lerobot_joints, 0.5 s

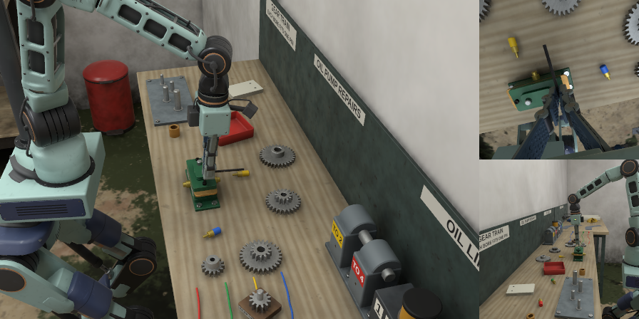R joints 59 11 47 114 -11 64 -16, 390 -117 94, -9 -1 -100, 15 -99 -1, 4. Torso joints 252. Base. Camera 387 -1051 814, 6 80 -60, 100 -8 0
{"j1.pos": 58.7, "j2.pos": 11.3, "j3.pos": 46.7, "j4.pos": 113.5, "j5.pos": -10.9, "j6.pos": 63.9, "j7.pos": -15.8, "grip.pos": 3, "t1.pos": 251.5, "forward.pos": 0.0, "left.pos": 0.0, "turn_left.pos": 0.0}

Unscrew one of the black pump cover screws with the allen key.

{"j1.pos": 62.7, "j2.pos": 6.4, "j3.pos": 46.9, "j4.pos": 117.9, "j5.pos": -5.4, "j6.pos": 57.7, "j7.pos": -21.8, "grip.pos": 0, "t1.pos": 251.2, "forward.pos": -0.1, "left.pos": -0.2, "turn_left.pos": 0.0}
